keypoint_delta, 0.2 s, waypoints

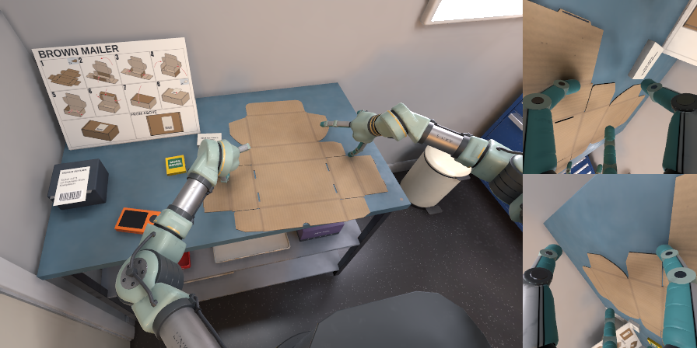R 306 676 677, -26 75 60, -64 34 -69, 142, tips 0 -82 147, 70 40 147, -71 41 147. L -72 693 567, 5 76 65, -84 -32 44, 99, tips 0 58 147, 48 -28 146, -50 -29 146. Base. Camera 1544, 4 81 59, 100 -4 0

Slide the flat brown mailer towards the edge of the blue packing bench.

R505499467516519487509507488i501501500 L506502451520491516515497493t500500500i502498501m500500500 B500500500
